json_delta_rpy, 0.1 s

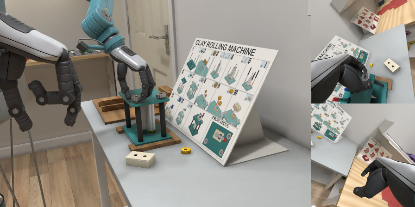R 448 -302 262, 0 0 -100, 97 26 0, 24, tips 15 19 125, 15 74 125, 6 43 74. L 430 181 153, -1 0 -100, -98 20 1, 26, tips 16 -27 124, 24 -69 125, 6 -68 125. Base. Camera 668 -664 393, -20 93 -29, 98 19 -8

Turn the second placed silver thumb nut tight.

{"left": {"position": {"x": -0.1, "y": 0.3, "z": -0.2}, "rotation": {"roll": 0.1, "pitch": 0.0, "yaw": 11.4}, "grip": 0.36}}
